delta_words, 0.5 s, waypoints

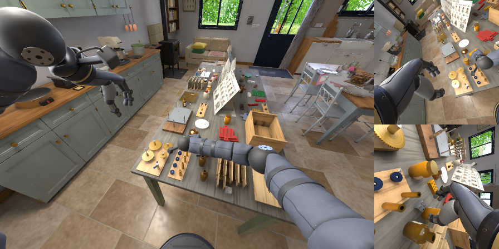R 66 634 470, 50 87 4, -8 1 100, 47, tips 15 16 124, 24 77 125, 6 78 125, -10 40 66, -21 39 60. L -203 230 327, 0 100 0, -14 0 -99, 43, tips 15 -18 125, 24 -76 125, 6 -76 126, -10 -40 67, -21 -39 59. Base. Head 0 43. Camera 712, 0 68 73, 100 0 0

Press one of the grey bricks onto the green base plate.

R right 4 down 20 tipaway 0 open 1t500500500i500500500m500500500r500500500l500499499 L right 0 open 1t500500499i500500500m500500500r500500500l500500500 B500500500 E501500
